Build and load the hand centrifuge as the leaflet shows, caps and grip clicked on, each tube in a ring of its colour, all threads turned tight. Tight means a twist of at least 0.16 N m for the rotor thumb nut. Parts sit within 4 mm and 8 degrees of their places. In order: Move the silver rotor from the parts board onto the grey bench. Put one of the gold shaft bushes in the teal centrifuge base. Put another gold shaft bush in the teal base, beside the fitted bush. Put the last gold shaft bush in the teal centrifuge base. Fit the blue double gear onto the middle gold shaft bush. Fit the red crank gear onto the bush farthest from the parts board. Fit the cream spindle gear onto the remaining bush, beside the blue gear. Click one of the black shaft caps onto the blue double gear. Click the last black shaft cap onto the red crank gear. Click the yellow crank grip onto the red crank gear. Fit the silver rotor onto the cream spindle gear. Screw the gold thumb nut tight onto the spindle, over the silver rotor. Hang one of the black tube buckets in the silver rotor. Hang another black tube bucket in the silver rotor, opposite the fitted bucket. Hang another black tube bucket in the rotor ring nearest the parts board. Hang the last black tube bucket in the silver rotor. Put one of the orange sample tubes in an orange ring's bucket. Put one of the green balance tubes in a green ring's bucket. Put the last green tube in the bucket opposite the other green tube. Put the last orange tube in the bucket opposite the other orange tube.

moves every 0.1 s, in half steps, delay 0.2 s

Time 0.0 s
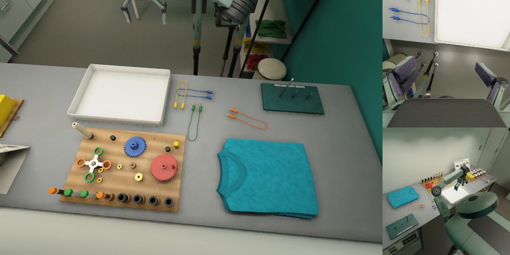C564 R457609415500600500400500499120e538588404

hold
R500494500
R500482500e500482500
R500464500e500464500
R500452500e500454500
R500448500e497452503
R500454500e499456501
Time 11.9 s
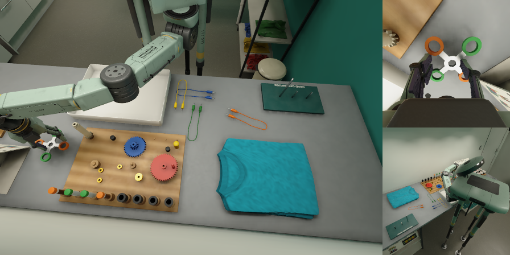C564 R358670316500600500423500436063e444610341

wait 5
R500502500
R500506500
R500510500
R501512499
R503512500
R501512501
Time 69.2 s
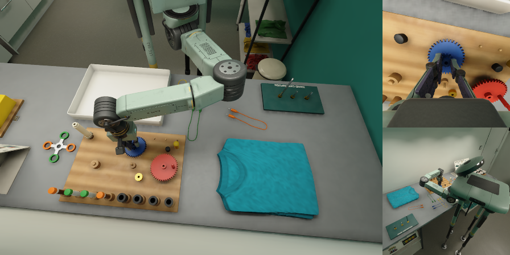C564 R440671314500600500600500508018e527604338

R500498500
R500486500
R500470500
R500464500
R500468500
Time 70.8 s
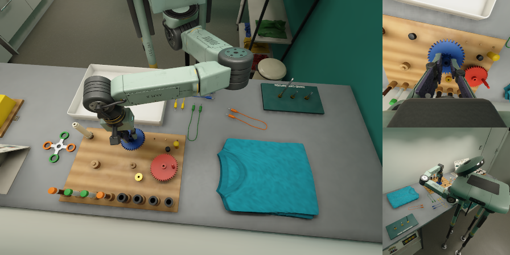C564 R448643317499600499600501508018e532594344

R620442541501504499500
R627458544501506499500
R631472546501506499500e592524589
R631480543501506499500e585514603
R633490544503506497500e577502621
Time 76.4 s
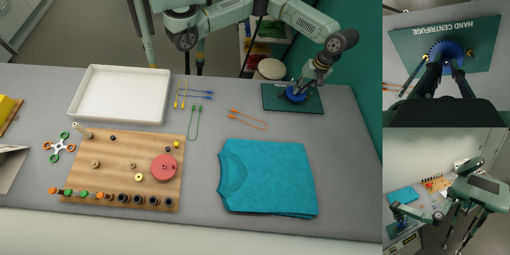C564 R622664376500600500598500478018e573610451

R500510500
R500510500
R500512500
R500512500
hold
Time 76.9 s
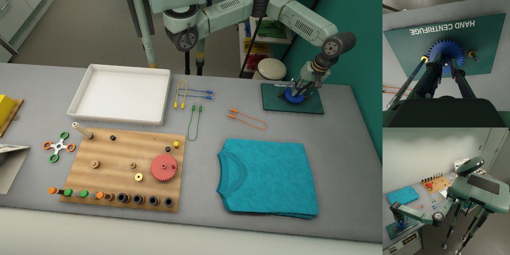C564 R622667376500600500598500478018e573611451

hold
R499502501499500501513
R499496501
R499472501
R500442500
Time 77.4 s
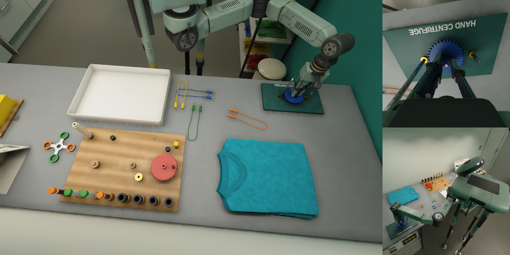C564 R622666376499600500598501478025e573612452

R500408500
R500390500
R497396497
R488418492
R462448476500504500500
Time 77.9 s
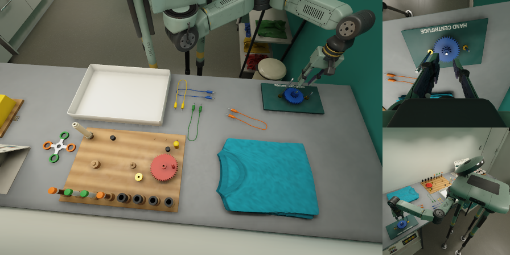C564 R622642376500600499598500478031e571600449

R436476461500506500500
R407492445500508500500
R391498436501510501500
R383500432501512501500
R385500434500512500500
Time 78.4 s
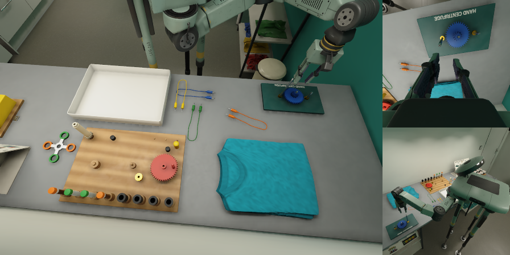C564 R603636365500600500596500473031e570595447

R382502431499514501500
R385502434499516501500
R382500431499518501500
R383500432500516503500
R386500432500516503500
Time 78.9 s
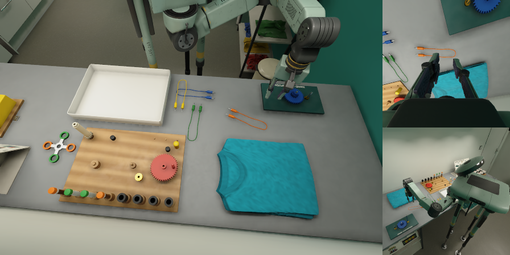C564 R571637347501600500591500460031e572591436

R383500432499518501500
R386500435499518501500
R385500434499518501500e499502400
R382500431499518501500e497514387
R383500432499518501500e486506387
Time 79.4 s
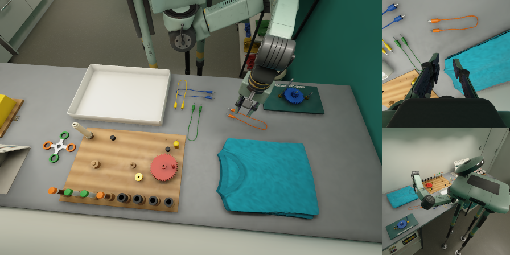C564 R540637330500600500584500446031e572587413

R383500432499518501500e472492388
R388500434499516501500e462488393
R388500434499514501500e460512383
R385500434499514501500e451522381
R385502434499514501500e438510390
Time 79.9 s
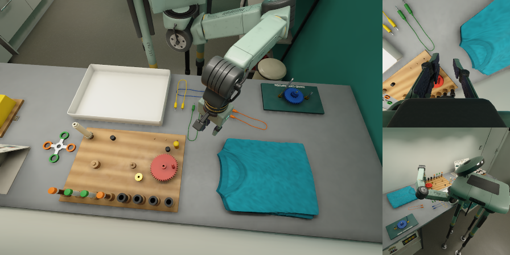C564 R506637310499600500574501432031e564588382

R388502434499512499500e425498400
R392500438499510499500
R399502441497510500500
R423512454
R453528471499504501500
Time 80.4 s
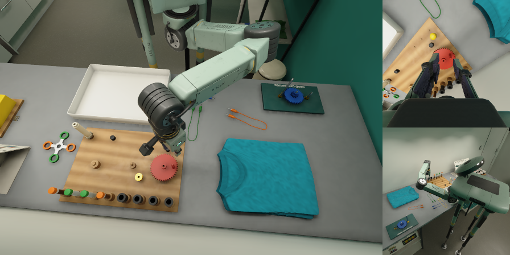C564 R479637294500600501566500425031e544589355

R479558484
R495582493
R503580500
R503562503
R501534501
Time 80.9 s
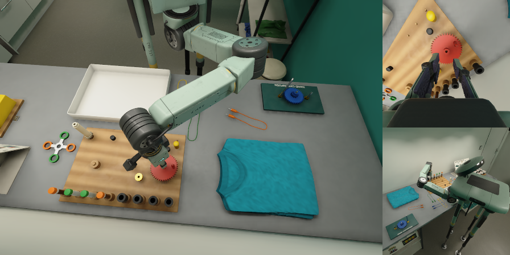C564 R472652290500600500565500424031e541596349

R500512500
R500500500
hold
hold
R501526501
R501550501500498500500
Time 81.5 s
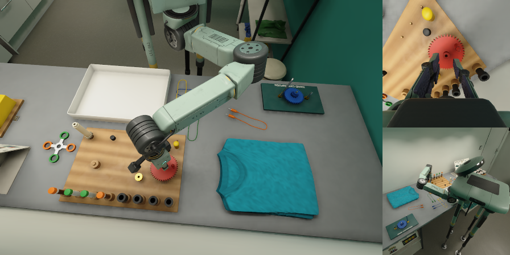C564 R472657291499600500565500424031e542598349

R503554500
R500542500
R500522500
R500506500
R500500500
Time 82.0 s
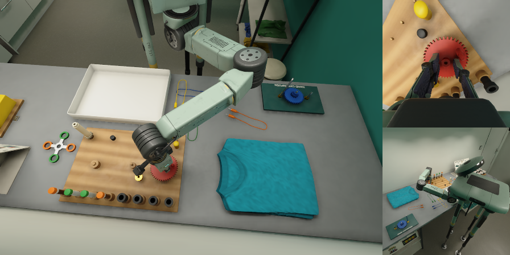C564 R473668291499600500566500425031e543603348

R500500500500500500469
hold
hold
hold
hold
hold
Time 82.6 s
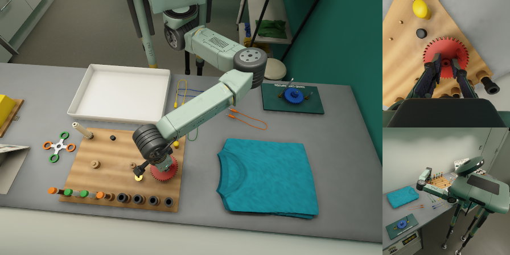C564 R473668291499600500566500425018e543603348

hold
hold
R500492500
R500476500
R500466500
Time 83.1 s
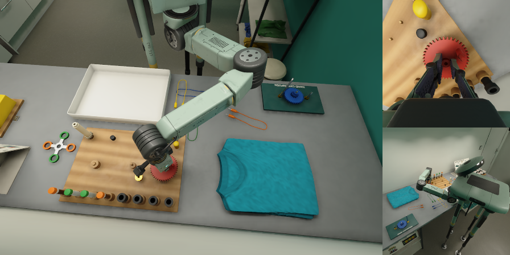C564 R473668291499600500566500425018e543603348

R500464500
R500472500
hold
hold
hold
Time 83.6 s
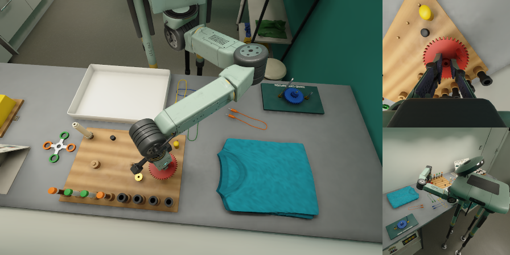C564 R473660291499600500566500425018e542599349

hold
R503472503
R510442504
R532418515
R558410528501500499500
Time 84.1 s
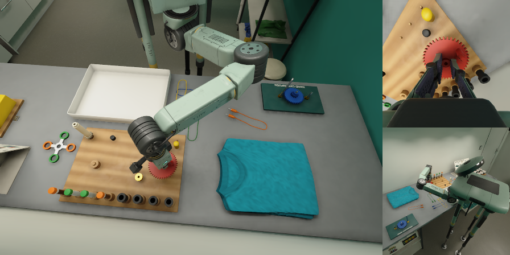C564 R473654291499600500566500425018e543596350

R583422542
R600440553
R614458559
R616472559
R619484559
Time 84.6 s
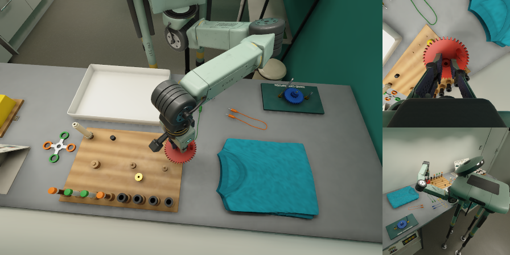C564 R496636303500600499566500425018e557589369

R621492560
R622498562
R624500563
R619502562
R619502562
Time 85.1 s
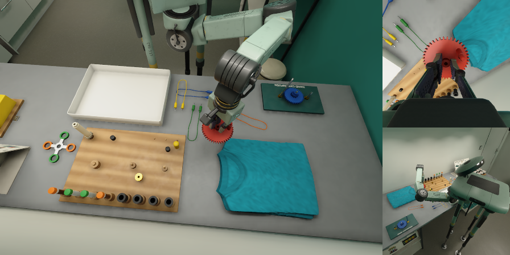C564 R528633319500600500566500425018e572593396

R619500562e512498600
R618500560e505492596
R622500562e503504586
R621502560e494494581
R622502562e490490574
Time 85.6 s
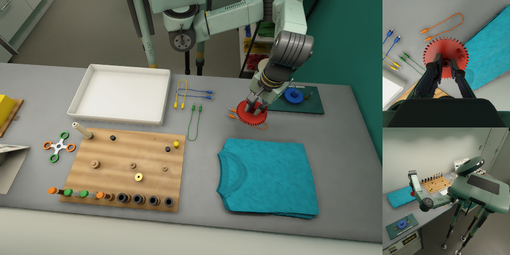C564 R560633335500600500566500425018e576595421

R618498560500500497500e493504558
R621498560e497514545
R621500560e496512537
R619502559e490490529
R621502560e490482520
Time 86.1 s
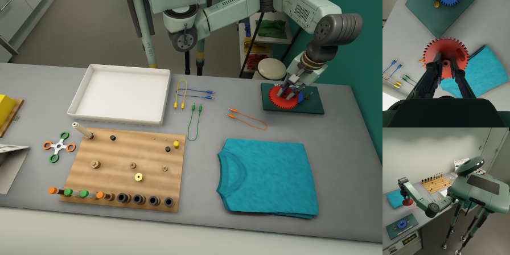C564 R593633352500600500566500425018e574597437

R618502560
R619506559
R618520558
R610536554
R592558545
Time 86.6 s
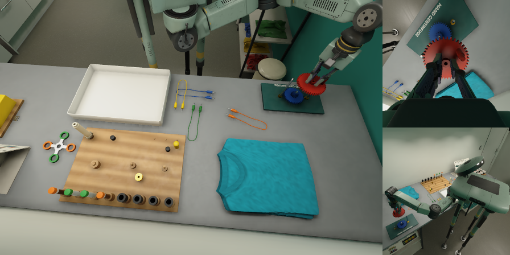C564 R625635368500600500566500425018e574597439

R562572529
R533574514
R511560502
R501536499
R499512499500502500500
